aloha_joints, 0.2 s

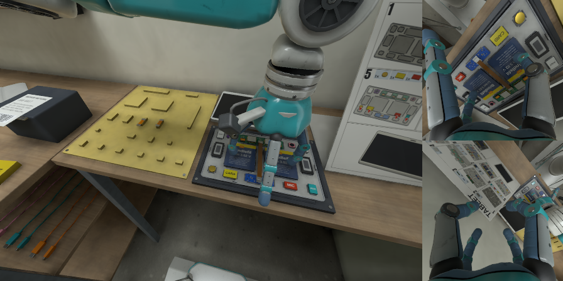R joints 117 52 -85 98 109 -102 -23, 442 -182 382, 10 -26 -96, 1 97 -26, 60, tips 0 -37 123, 36 0 123, 0 36 123, -36 0 123. L joints 71 12 -78 91 69 -86 1, 357 -32 36, -1 0 -100, 1 100 0, 88, tips 0 51 126, 93 0 111, 0 -50 127, -96 0 108. Torso joints 430. Base. Head 13 46. Camera 156 18 260, 68 16 -72, 22 -97 0
[1.237, 0.217, -1.359, 1.582, 1.203, -1.501, 0.014, 0.70, 0.000, 0.051, 0.126, 0.093, 0.000, 0.111, 0.000, -0.050, 0.127, -0.096, 0.000, 0.108, 2.043, 0.914, -1.476, 1.707, 1.911, -1.780, -0.393, 0.47, 0.000, -0.037, 0.123, 0.036, 0.000, 0.123, 0.000, 0.036, 0.123, -0.036, 0.000, 0.123, 0.430, 0.000, 0.000, 0.000, 0.227, 0.797]

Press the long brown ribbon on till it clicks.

[1.236, 0.217, -1.360, 1.582, 1.203, -1.501, 0.015, 1.00, 0.000, 0.072, 0.123, 0.096, 0.000, 0.108, 0.000, -0.072, 0.123, -0.096, 0.000, 0.109, 2.043, 0.914, -1.476, 1.707, 1.911, -1.780, -0.393, 0.47, 0.000, -0.036, 0.123, 0.037, 0.000, 0.123, 0.000, 0.037, 0.123, -0.037, 0.000, 0.123, 0.430, 0.000, 0.000, 0.000, 0.224, 0.795]
